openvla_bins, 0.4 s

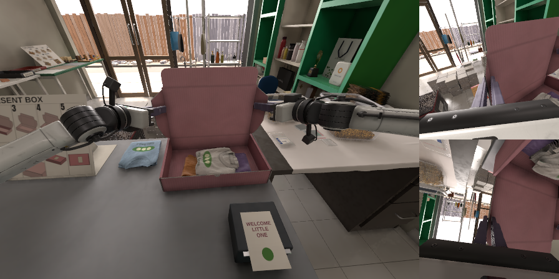R 190 -130 576, -41 -29 87, -91 24 -34, 11. L -179 -111 551, 33 -30 89, 94 20 -28, 11. Base. Head -6 36. Camera 1248, 0 -81 -59

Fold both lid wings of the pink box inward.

125 129 127 113 152 138 21 131 130 126 113 110 121 20 128 128 128 128 128
